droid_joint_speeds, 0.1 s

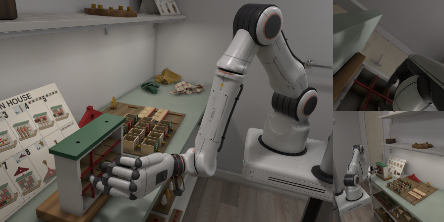R joints -49 40 127 157 97 62, 557 453 999, 100 10 2, -10 99 8, 23, tips 21 36 177, 22 97 178, 9 62 105, -14 57 94, -30 55 84. Torso joints 568. Base. Camera 232 948 1427, 27 -88 -38, -94 -32 7

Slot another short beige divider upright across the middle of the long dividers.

[0.32, -0.62, 0.55, -0.68, -0.22, 0.13, 0.83, 0.000, 0.000, 0.000, 0.000, 0.000, 0.000, 0.000, 0.000, 0.000, 0.000, 0.000, 0.000, 0.000, 0.000, 0.000, 0.001, 0.000, 0.000, 0.00]
